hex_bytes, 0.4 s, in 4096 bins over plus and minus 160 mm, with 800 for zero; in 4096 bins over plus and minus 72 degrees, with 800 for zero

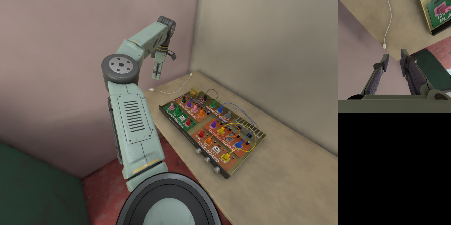R -77 391 648, -25 97 1, 1 1 -100, 30. Base. Camera 548, 0 75 66, 100 0 0

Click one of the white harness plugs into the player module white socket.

800800800800800800BFE98C88C7FF
